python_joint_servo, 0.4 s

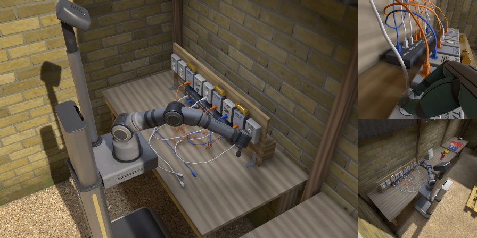R joints 40 58 -1 56 -119 -77 7, 595 -233 182, 75 4 -67, -6 100 0, 4, tips 22 27 104, 13 49 107, 5 38 53. Torso joints 585. Base. Camera -302 -1164 1318, 38 68 -63, 87 -50 -1
arm.servo_j([0.692, 1.020, -0.018, 0.978, -2.069, -1.338, 0.130])
arm.gripper.move(0.004)
arm.move_thumb(0.022, 0.027, 0.104)
arm.move_index(0.013, 0.049, 0.107)
arm.move_middle(0.005, 0.038, 0.053)
torso.move(0.585)
base.move(0.000, 0.000, 0.000)

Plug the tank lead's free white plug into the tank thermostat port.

arm.servo_j([0.741, 0.908, 0.021, 1.203, -2.038, -1.243, 0.021])
arm.gripper.move(0.019)
arm.move_thumb(0.016, 0.019, 0.105)
arm.move_index(0.012, 0.065, 0.105)
arm.move_middle(0.005, 0.038, 0.058)
